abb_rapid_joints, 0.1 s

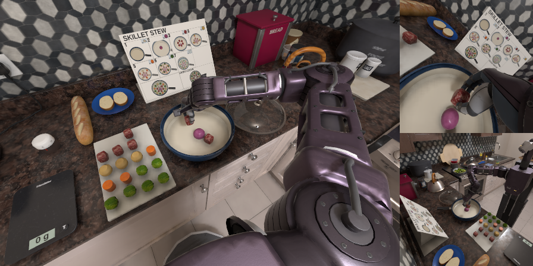R joints 88 62 -98 121 48 -69 74, 493 -209 108, 0 0 -100, 100 -9 0, 25, tips 13 20 104, 20 57 105, 6 57 105, -8 34 48, -18 34 43. Torso joints 726. Base. Camera 116 -40 538, 54 -30 -79, -50 -87 0
MoveAbsJ [87.7,61.7,-97.6,121.3,48.2,-69.1,74.4], vmax, fine, tool0;
g_MoveTo 24.9;
Set_thumb [12.5,19.7,104.5];
Set_index [20.4,57.1,105.2];
Set_middle [5.7,57.3,104.9];
Set_ring [-8.3,34.4,47.8];
Set_little [-18.3,34.2,43.5];
Set_torso [726.4];
Set_base [0.0,0.0,0.0];

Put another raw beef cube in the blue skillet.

MoveAbsJ [90.3,70.8,-103.2,121.8,47.5,-63.2,71.9], vmax, fine, tool0;
g_MoveTo 10.2;
Set_thumb [13.4,29.2,102.6];
Set_index [19.8,52.7,104.2];
Set_middle [5.5,52.8,103.3];
Set_ring [-8.4,34.5,47.4];
Set_little [-18.0,34.2,43.4];
Set_torso [733.2];
